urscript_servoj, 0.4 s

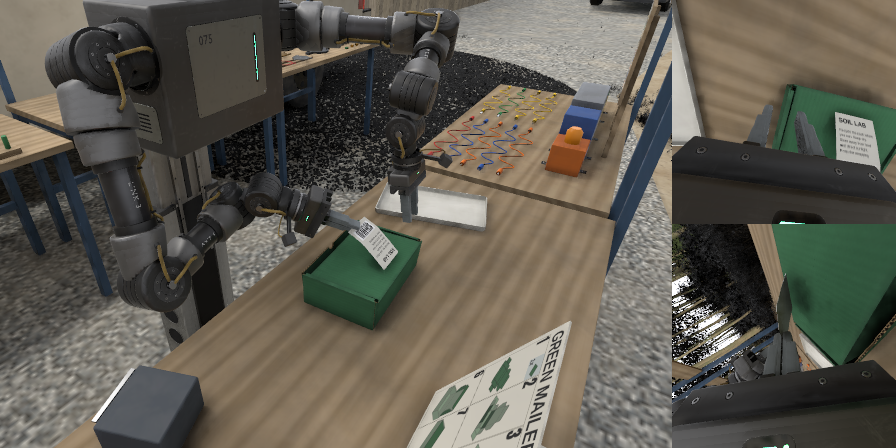R joints 19 15 -88 124 66 -48 -86, 416 31 954, 80 48 -37, -42 1 -91, 0. L joints 91 24 -110 111 -71 -16 -3, 494 172 940, 17 0 -99, 2 -100 0, 32. Torso joints 819. Base. Camera 784 -698 1483, -41 73 -54, 86 50 2
servoj([0.3383, 0.2589, -1.5395, 2.1579, 1.1499, -0.8383, -1.4993]) # right
rq_move(255) # right
servoj([1.5851, 0.4274, -1.9165, 1.9373, -1.2344, -0.2781, -0.0582]) # left
rq_move(180) # left
set_torso([0.819])
set_base([0.000, 0.000, 0.0000])

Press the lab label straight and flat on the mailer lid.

servoj([0.3108, 0.2804, -1.5725, 2.1101, 1.1203, -0.7701, -1.4335]) # right
servoj([1.5846, 0.1667, -1.9366, 1.7644, -1.2154, -0.2266, 0.0403]) # left
set_torso([0.818])
